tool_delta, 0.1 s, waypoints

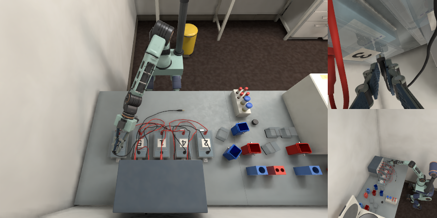R -258 803 155, -36 52 -78, 91 -1 -42, 15. Base. Camera 889, 0 90 44, 100 0 0

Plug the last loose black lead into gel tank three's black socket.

R500500499500500500511 B500501500
